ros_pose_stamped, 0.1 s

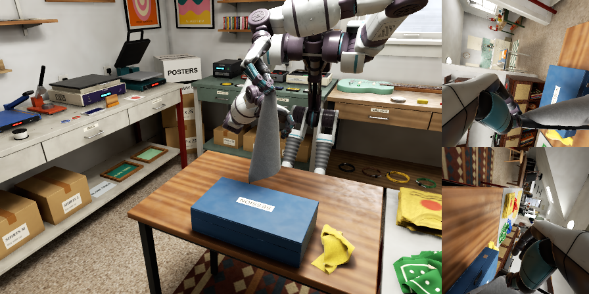R 585 -19 1007, 91 16 -38, -17 99 1, 40, tips 22 28 153, 30 88 154, 6 88 154. L 741 -8 1221, 23 63 -74, -94 35 1, 0, tips 21 -48 154, 30 -63 155, 6 -62 155. Base. Camera 1655 294 1456, -80 -42 -42, -45 89 -2
right_pose: {position: {x: 0.5854, y: -0.0194, z: 1.0073}, orientation: {x: -0.067, y: 0.827, z: 0.051, w: 0.556}}
right_gripper: {position: 0.0403}
right_thumb: {thumb_x: 0.0217, thumb_y: 0.0275, thumb_z: 0.1528}
right_index: {index_x: 0.0299, index_y: 0.0879, index_z: 0.1543}
right_middle: {middle_x: 0.0058, middle_y: 0.0884, middle_z: 0.1542}
left_pose: {position: {x: 0.7407, y: -0.0077, z: 1.2211}, orientation: {x: -0.531, y: 0.767, z: 0.209, w: 0.292}}
left_gripper: {position: 0.0000}
left_thumb: {thumb_x: 0.0211, thumb_y: -0.0477, thumb_z: 0.1539}
left_index: {index_x: 0.0296, index_y: -0.0631, index_z: 0.1551}
left_middle: {middle_x: 0.0060, middle_y: -0.0616, middle_z: 0.1547}
base: {forward: 0.0000, left: 0.0000, turn_left: 0.000}

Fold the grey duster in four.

right_pose: {position: {x: 0.5853, y: -0.0195, z: 1.0074}, orientation: {x: -0.067, y: 0.827, z: 0.051, w: 0.555}}
right_gripper: {position: 0.0405}
right_thumb: {thumb_x: 0.0218, thumb_y: 0.0272, thumb_z: 0.1528}
right_index: {index_x: 0.0298, index_y: 0.0881, index_z: 0.1543}
right_middle: {middle_x: 0.0059, middle_y: 0.0886, middle_z: 0.1543}
left_pose: {position: {x: 0.7405, y: -0.0077, z: 1.2213}, orientation: {x: -0.531, y: 0.767, z: 0.209, w: 0.292}}
left_thumb: {thumb_x: 0.0239, thumb_y: -0.0746, thumb_z: 0.1437}
left_index: {index_x: 0.0283, index_y: -0.0449, index_z: 0.1478}
left_middle: {middle_x: 0.0068, middle_y: -0.0541, middle_z: 0.1507}
base: {forward: -0.0001, left: 0.0002, turn_left: 0.000}
